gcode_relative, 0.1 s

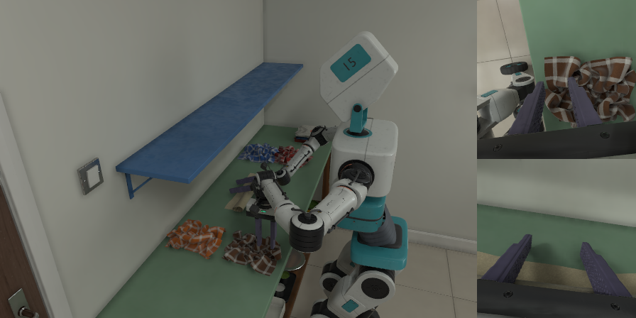R 639 -189 20, 94 1 -35, 1 -100 -1, 80. L 321 303 118, 0 0 -100, 100 0 0, 38. Base. Camera -15 1346 999, 34 -83 -44, -93 -36 -4

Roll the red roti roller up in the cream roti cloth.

T1 G91 G1 X-1.4 Y0.0 Z6.0
